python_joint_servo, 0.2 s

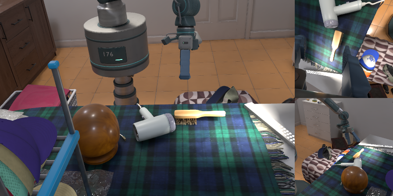R joints -38 46 87 -23 36 -34, 600 374 933, 32 -5 -95, -95 0 -32, 90. Torso joints 218. Camera 1572 374 1446, -84 -13 -52, -10 99 -8
arm.servo_j([-0.665, 0.804, 1.519, -0.408, 0.624, -0.591])
arm.gripper.move(0.090)
torso.move(0.218)

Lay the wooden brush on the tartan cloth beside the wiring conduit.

finish()
